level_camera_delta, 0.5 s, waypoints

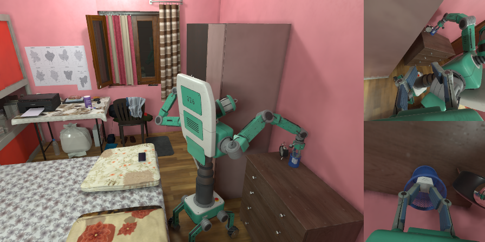R 928 1005 1522, 0 100 0, -18 0 98, 23. L 110 712 1984, 78 49 -39, 9 -70 -71, 34. Base. Camera 1892, 0 41 91, 100 0 0

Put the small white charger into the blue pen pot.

R498508500500502500510 L500500500 B500500500
